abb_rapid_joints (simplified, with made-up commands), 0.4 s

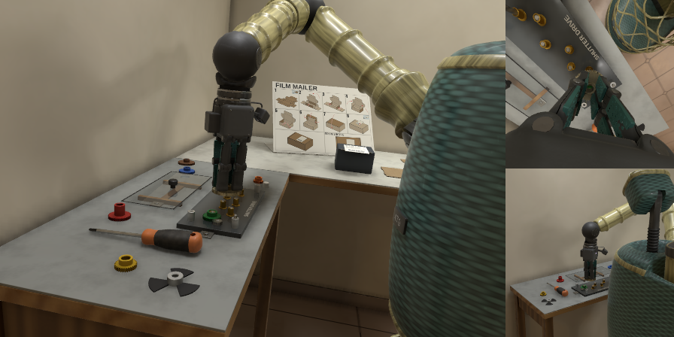R joints 134 41 59 133 -66 -70 51, 501 -101 87, 0 0 -100, -47 88 0, 16. Torso joints 449. Base. Camera 405 589 293, 7 -97 -25, -99 -9 9
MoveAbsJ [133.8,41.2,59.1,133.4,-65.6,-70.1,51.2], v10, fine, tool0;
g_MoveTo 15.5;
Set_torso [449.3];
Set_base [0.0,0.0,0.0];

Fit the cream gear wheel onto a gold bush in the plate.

MoveAbsJ [132.4,42.0,57.0,135.9,-68.9,-68.4,52.9], v100, fine, tool0;
g_MoveTo 0.1;
Set_base [-0.1,0.0,0.0];
